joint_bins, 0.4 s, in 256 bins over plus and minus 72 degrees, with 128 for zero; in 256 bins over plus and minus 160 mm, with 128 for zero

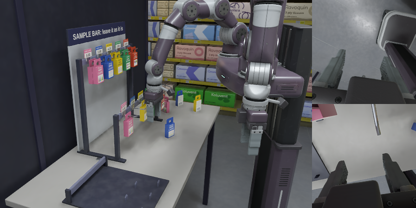R joints -28 45 35 75 0 25 53, 433 13 988, 0 0 -100, -41 -91 0, 66. L joints 72 3 54 113 -1 10 -71, 135 420 1069, 0 0 -100, 0 -100 0, 66. Torso joints 914. Base. Camera 416 1184 1480, 1 -94 -35, -100 -1 1

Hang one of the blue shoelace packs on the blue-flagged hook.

146 115 143 149 128 105 125 178 128 128 128 128 128 128 128 179 128 128 128 128
